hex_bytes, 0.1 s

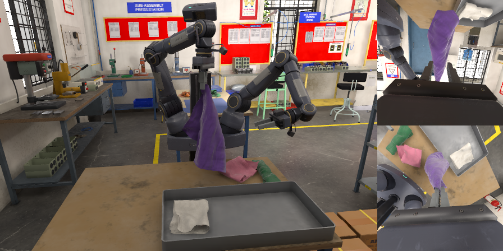R 56 169 1017, -3 100 -2, -51 -3 -86, 2. L 308 355 1040, -97 22 -10, 10 0 -100, 35. Base. Camera 665, -1 32 95, 100 3 0

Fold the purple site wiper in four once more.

7FB7FE8017FF8118EDFFF8047FE81A800800800AF3800800800
